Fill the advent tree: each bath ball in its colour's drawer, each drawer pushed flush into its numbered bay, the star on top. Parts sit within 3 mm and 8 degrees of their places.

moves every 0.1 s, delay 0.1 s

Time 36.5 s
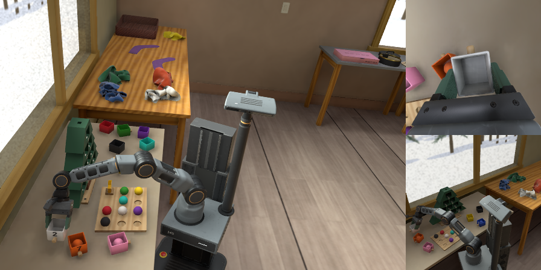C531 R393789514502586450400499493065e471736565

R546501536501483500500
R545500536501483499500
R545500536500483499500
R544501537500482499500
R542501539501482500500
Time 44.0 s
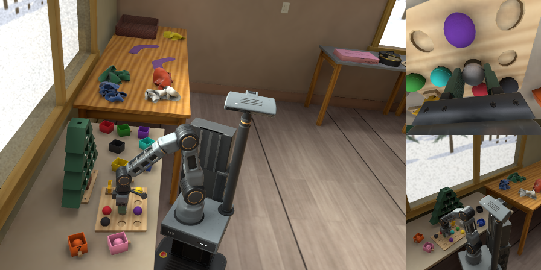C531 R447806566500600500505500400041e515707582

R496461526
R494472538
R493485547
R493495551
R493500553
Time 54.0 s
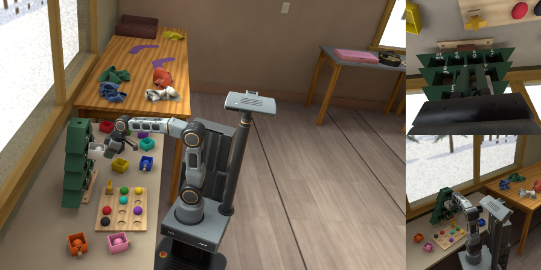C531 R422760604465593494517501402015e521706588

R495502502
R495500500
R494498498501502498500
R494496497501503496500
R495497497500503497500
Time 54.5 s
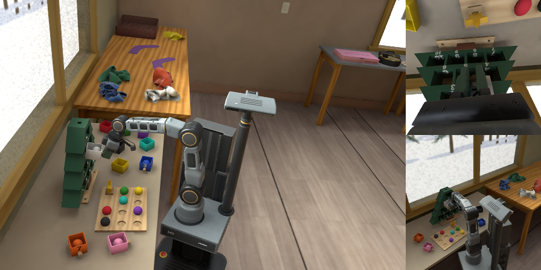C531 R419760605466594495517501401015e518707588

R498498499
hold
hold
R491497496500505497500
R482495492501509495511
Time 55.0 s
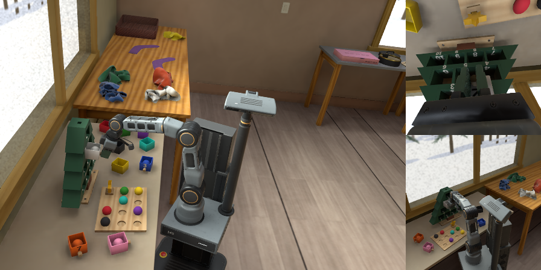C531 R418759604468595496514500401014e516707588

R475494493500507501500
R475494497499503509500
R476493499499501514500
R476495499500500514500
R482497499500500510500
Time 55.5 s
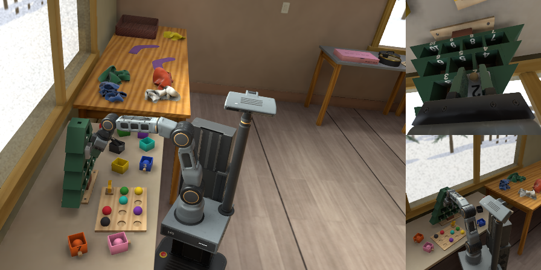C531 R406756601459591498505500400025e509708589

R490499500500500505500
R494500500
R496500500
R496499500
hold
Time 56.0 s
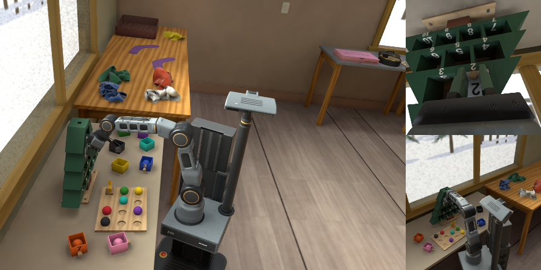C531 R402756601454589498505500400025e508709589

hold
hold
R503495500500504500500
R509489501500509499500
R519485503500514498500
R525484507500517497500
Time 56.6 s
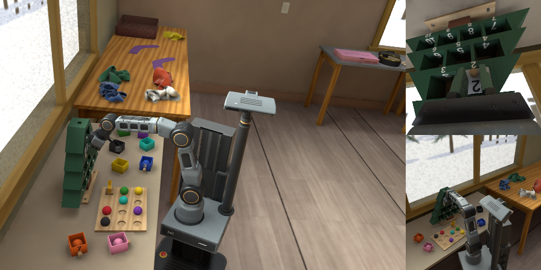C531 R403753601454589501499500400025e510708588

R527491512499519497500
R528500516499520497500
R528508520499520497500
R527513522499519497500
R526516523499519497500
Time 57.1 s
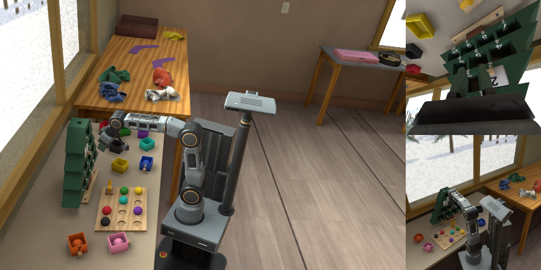C531 R417751608461591514466500406025e519706587

R526517523498519497500
R526517522498520497500
R526518521498520497500
R525519520498519497500
R525520521498519497500
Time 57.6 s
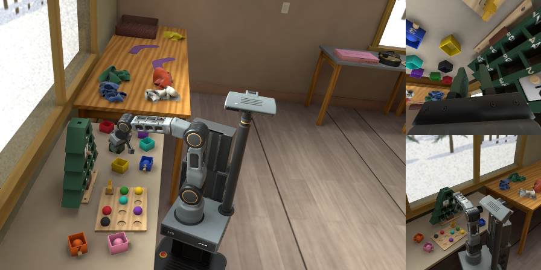C531 R430760620472593523436500424025e525706587

R525520521498519498500
R525521520497520498500
R524521519497520498500
R523522519497520498500
R523523519497519498500
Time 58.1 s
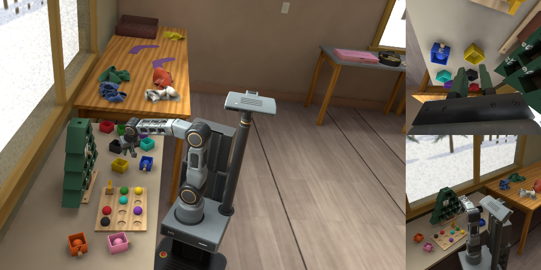C531 R442770631485595526413499451025e526706587

R523523519497519499500
R523523518498519499500
R523523517498519499500
R522524517497519499500
R521524517497519500500
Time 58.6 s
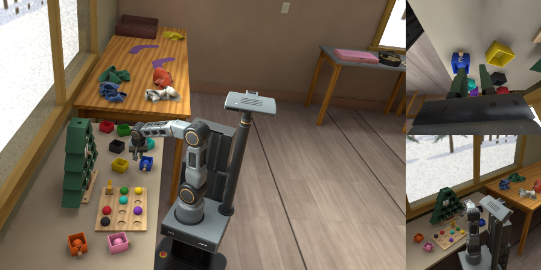C531 R454783641496597525401500483025e524706589

R517519513498515500500
R511512508498510500500
R506507504499506500500
R503503502
R501501501
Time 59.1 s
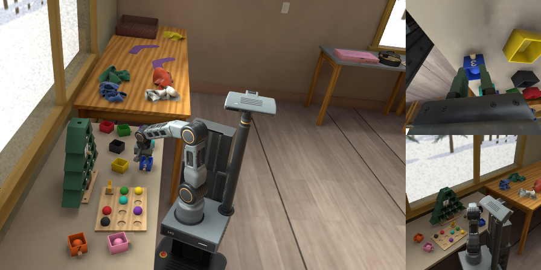C531 R461791648501598521400500507025e522706591

hold
hold
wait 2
R500510501
R501521503
R501535505
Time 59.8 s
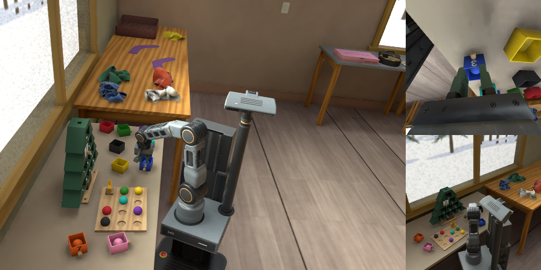C531 R462793648501598521400500508025e521706592

R501541506500501500500
R501538505
R501529504
R501521503500500500500
R500515502
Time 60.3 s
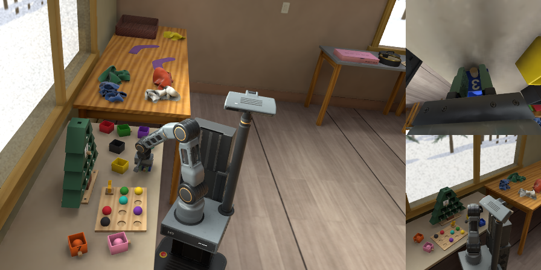C531 R462811651502598521400500508025e512709599

R500508501
R500503500
hold
R500500500500500500474
hold
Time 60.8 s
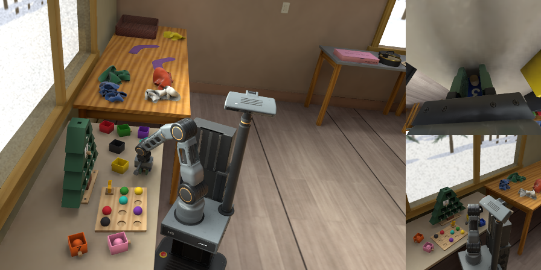C531 R462815651502598521400500509025e510710601

hold
hold
hold
hold
hold
hold
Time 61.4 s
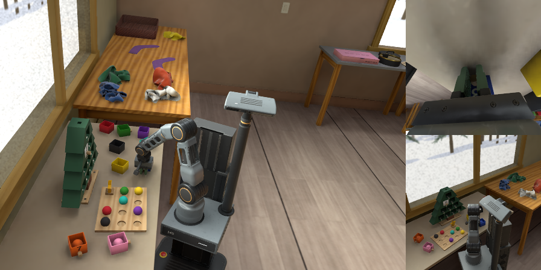C531 R462815651502598521400500509015e510710601

R500493500500496500500
R499484500501490500500
R498475500502485500500
R497470499502482500500
R496468497502481500500
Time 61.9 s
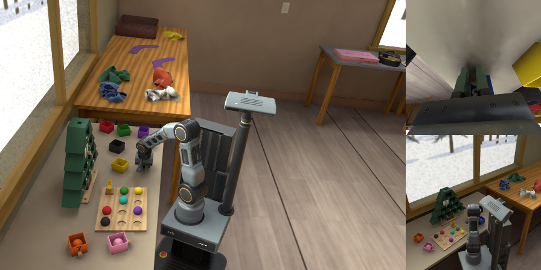C531 R461808651499597522400500493014e513709598

R494469495502480500500
R490471492502480501500
R487474490501480501500
R485475487501480501500
R483476485502480501500
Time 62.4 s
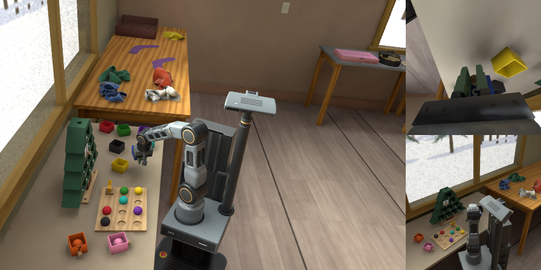C531 R457793647489597523409500458014e522706591

R481477484502481501500
R480478483502481501500
R480479482501480501500
R480478482501480501500
R480478482501480501500
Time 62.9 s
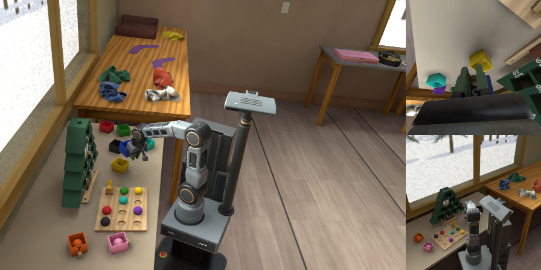C531 R448781638480596520430500429014e526706588

R479479482501480502500
R479479482501480502500
R479478483501480502500
R478479482500480502500
R478480482500480502500
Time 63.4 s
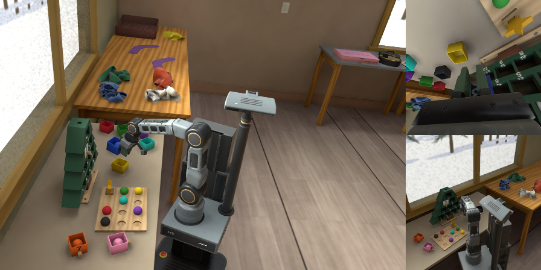C531 R437770628471595513460500409014e527706587

R477480483500481502500
R477481484500482502500
R479486488500485502500
R483492492500489501500
R490496496500494501500
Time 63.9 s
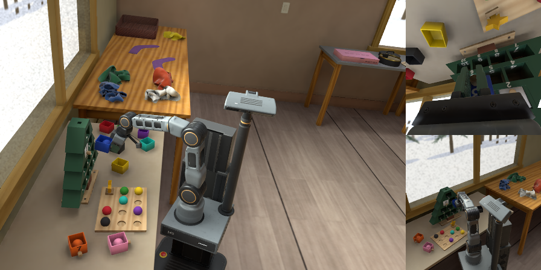C531 R426761620466594503490499401014e522706588

R496498499
R499499500
R499499500500500500500
hold
hold
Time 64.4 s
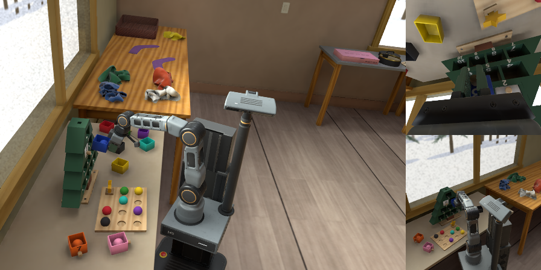C531 R424760619465594502494499400014e520706589

hold
R496500500
R493499500501500500500
R492499500
R493500499
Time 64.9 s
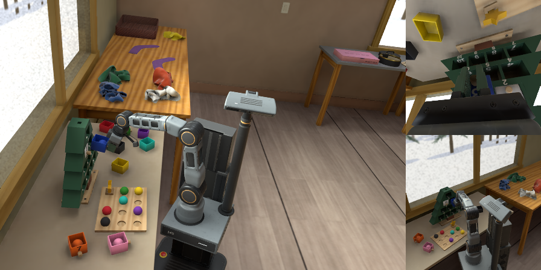C531 R422760619466594502494500400014e519707589

R494502498500500501500
R495503497
R496502497
R495500499
R493498501500498498500
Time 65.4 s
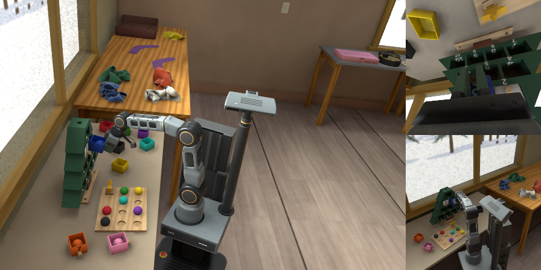C531 R420760618465594503493500400014e517707590

R493496503500496496500
hold
R499499500500498498500
hold
hold
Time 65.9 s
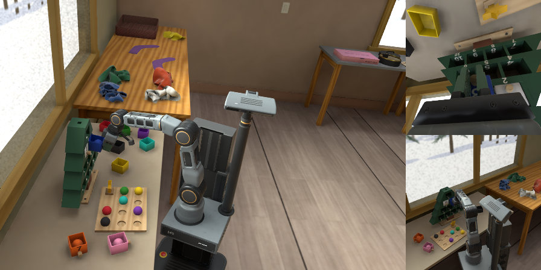C531 R417759619469595501497500400014e513708591

R490498503500495497500
R480495507500491495511
R474494505500493501500
R476494502500497510500
R476492500500499515500
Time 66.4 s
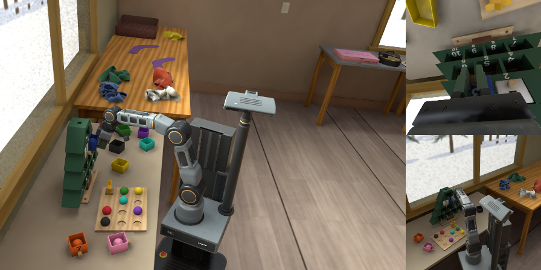C531 R410758621470595498505500400015e505710594

R476492500500500515500
R482496499500500511500
R490499499
R494500500
R496501500
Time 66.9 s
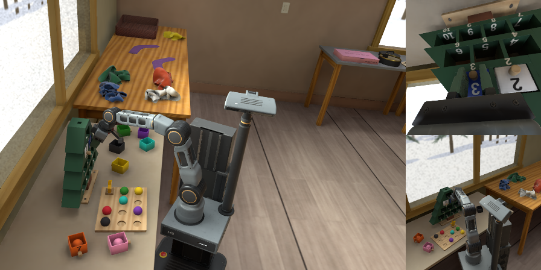C531 R401755620454589498506500400025e504710594

R496501500
hold
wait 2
R505493499500499500500
R516485496500498499500
R529485486500496497500
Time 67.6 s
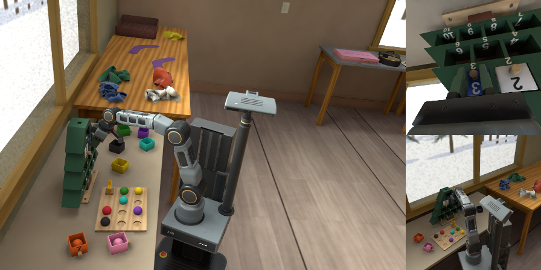C531 R401754620454589497506500400025e504710594

R536492474500494496500
R533505463500494496500
R529515457501495496500
R527521453501495496500
R526521453500495496500
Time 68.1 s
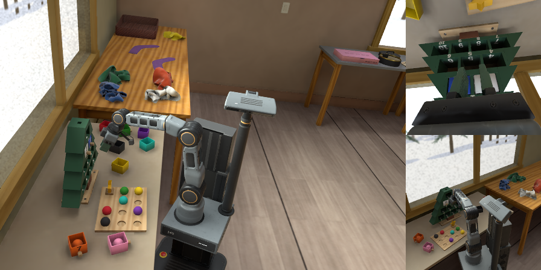C531 R417753607459591495514501401025e519706588

R527521453500495496500
R526521453500495497500
R526521453500494497500
R526521453500494496500
R526520454500495496500
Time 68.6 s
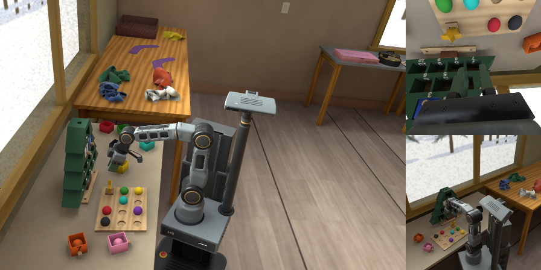C531 R432765583465593492523501403025e533706586

R527521453500495496500
R527521453500495496500
R526521453501495496500
R526520453501495497500
R526520453500494497500
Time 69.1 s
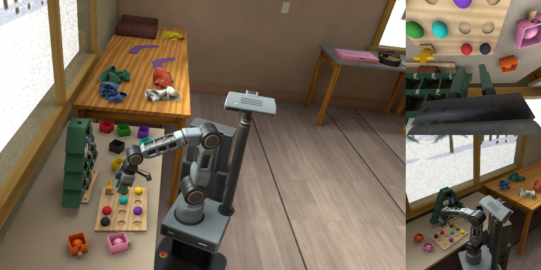C531 R446775559472596491532501405025e538706589

R526521453500494496500
R526522454501495496500
R526521453501495496500
R525520455500495497500
R520516464500496497500
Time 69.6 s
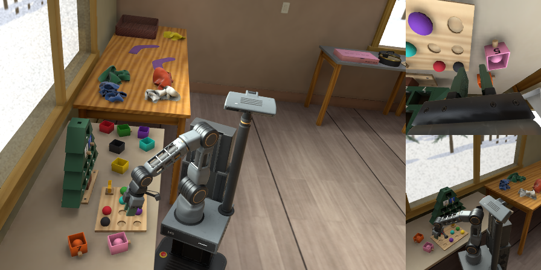C531 R461786536478597491541501409025e533706589

R514511475500497498500
R507506486
R503503493
hold
hold
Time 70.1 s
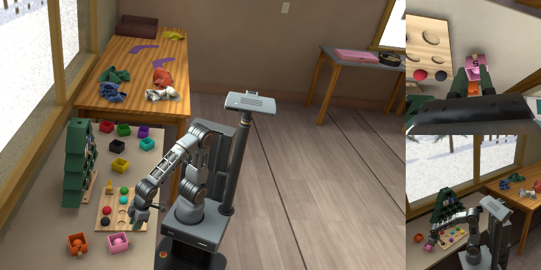C531 R468792525481598491545501411025e528706585

hold
hold
hold
R498510499
R497522498500500499500
R495534497
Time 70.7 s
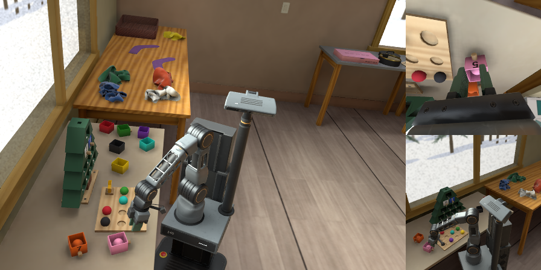C531 R467794524481598491545500411025e528706584

R495540496
R496538497
R496530498
R497521499
R498515499
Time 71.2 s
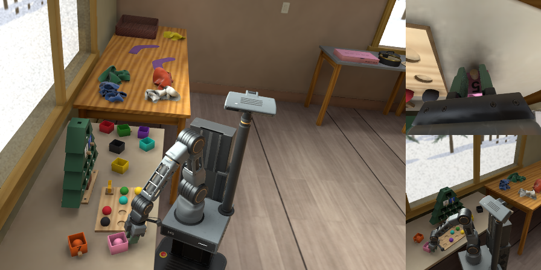C531 R465812523482598491545500411025e518707574

R499508499
hold
R500500500
R500500500500500500474
hold
hold
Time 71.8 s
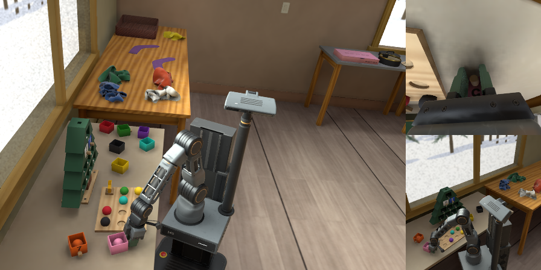C531 R465815522482598491545500410025e516708571

hold
hold
hold
hold
hold
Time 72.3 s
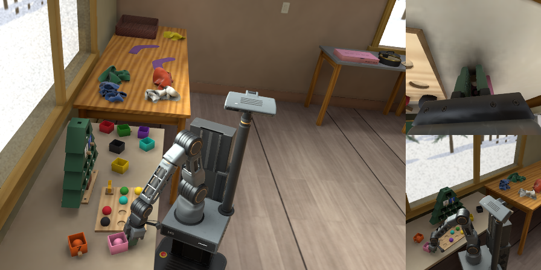C531 R465815522482598491545500411014e516708571

R500488500
R499474501500502501500
R496461509499503502500
R493457519499504502500
R488463532499505502500
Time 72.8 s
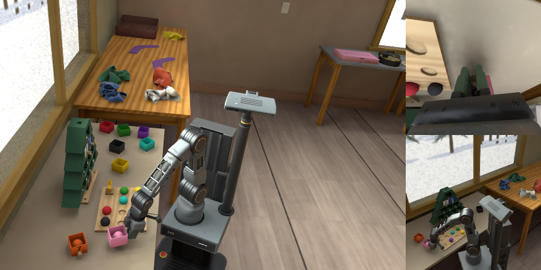C531 R464803525480597490542500409014e521707577

R485474543500505502500
R482484550500504502500
R482488552500504502500
R481490553500504502500
R481490553500504502500
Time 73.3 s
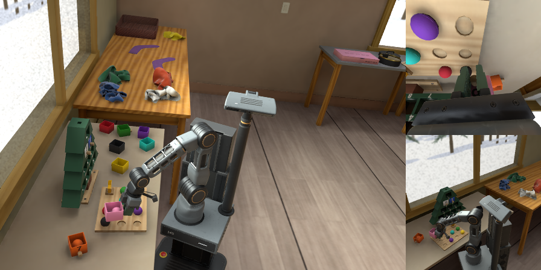C531 R455792547476597490535499406014e532706587

R482491553500504502500
R482490552500505502500
R481490553500505502500
R481490553500504502500
R481491553500504502500
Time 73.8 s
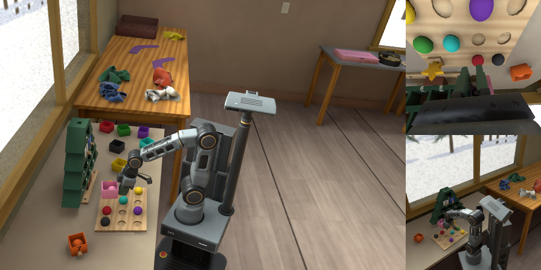C531 R444787574473596491528499404014e536706587

R480490553501504502500
R479491552501504502500
R478491552500504502500
R477491551500504502500
R476491548500504502500
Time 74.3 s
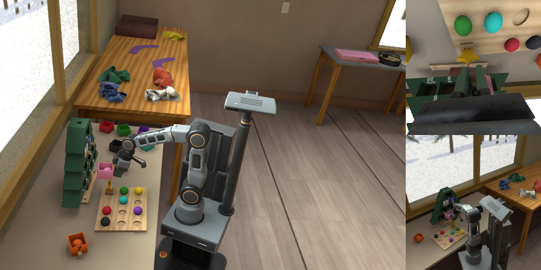C531 R433781600469595492522499402014e527706586

R478494536500504502500
R481497522
R488499511501501501500
R494499505
hold
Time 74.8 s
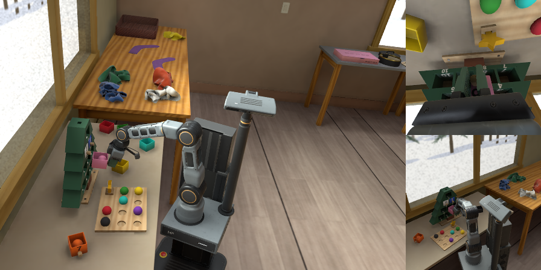C531 R424779614467594494517499402014e517707590

R499500500
hold
hold
hold
R496500501500501504500
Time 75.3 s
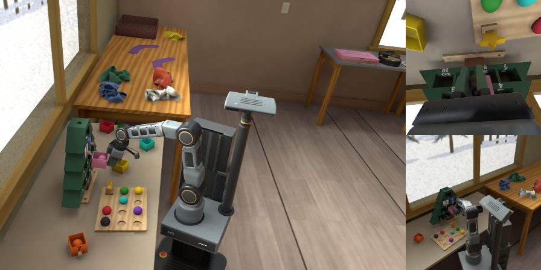C531 R424779614467594494517500402014e516707590

R493501501500501506500
R493501501500500505500
R494500500
R494501502
R495503503
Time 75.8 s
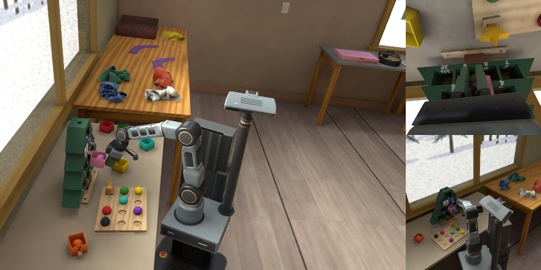C531 R421779614461592494517500401014e516707590

R495502503
R495500500500501500500
R493497498500503498500
R493496497501504497500
R496497498500503497500
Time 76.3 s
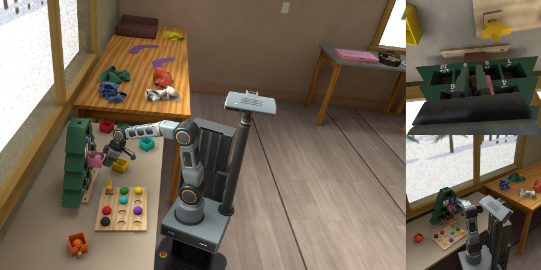C531 R418779614463593494515500401014e513708591

R499498500500501499500
hold
hold
R491497496501505498500
R481494493501509496511
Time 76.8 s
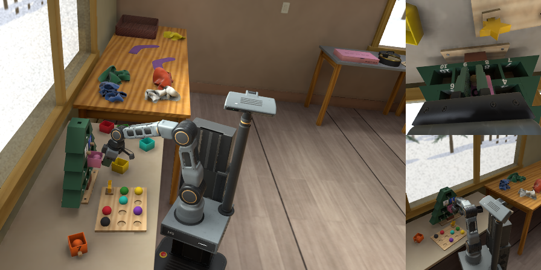C531 R417779613465594495513500401014e511708591

R475493493500508500500
R473493497499503508500
R475492498499500512500
R478493499500500512500
R482496499500500508500
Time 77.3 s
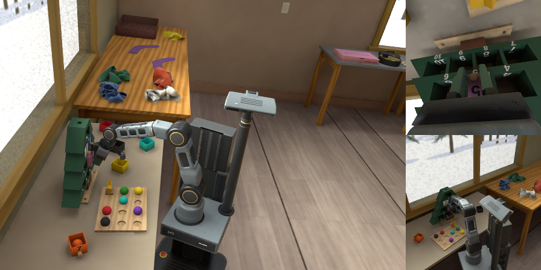C531 R405775611458591498505500400025e505710592

R489499500500500504500
R494500500
R496500500500500501500
hold
hold
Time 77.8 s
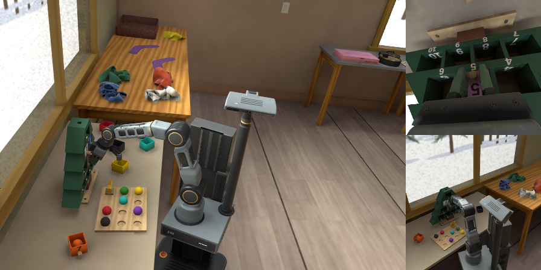C531 R401774611454589498505500400025e503710592

R507496500500503500500
R518492499500506499500
R524492493500508498500
R522495485500509498500
R516502471499510497500
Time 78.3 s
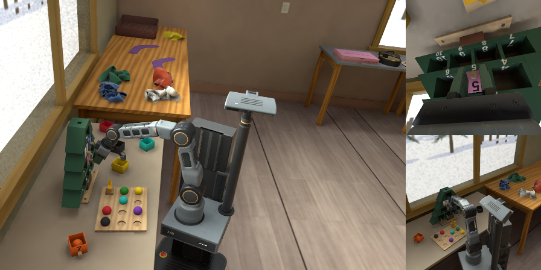C531 R408772609455589502496500400025e509708590

R512506459499511497500
R508508451499513497500
R506509448499513496500
R505509447499513496500
R505509448499514497500
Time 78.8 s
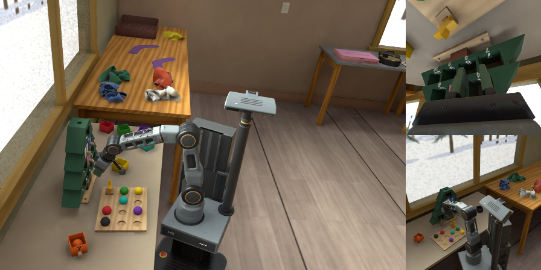C531 R414775587461592510475500403025e515707585

R504509447498514497500
R503509447498514497500
R503510447498514497500
R503509448498513497500
R502509447497513497500
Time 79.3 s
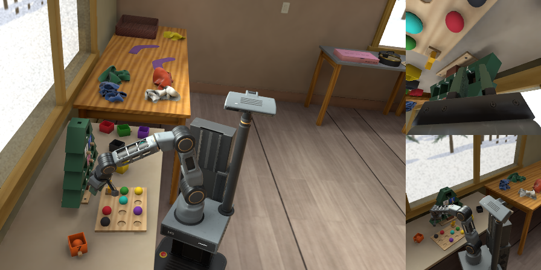C531 R417780560470594517451500413025e509709579

R501509447497514497500
R501510447497514497500
R501510448497513497500
R501510447497513498500
R500509447497513498500
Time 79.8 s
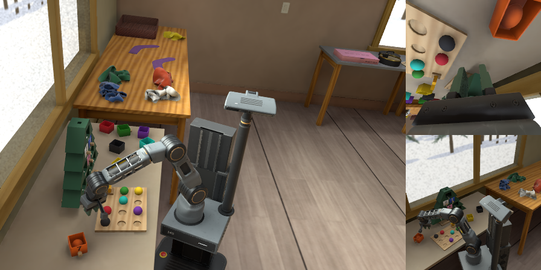C531 R419785532479596520432500427025e499714567

R500509447497513498500
R499509447497513498500
R498509447497513498500
R497509451497513498500
R497508461497510499500
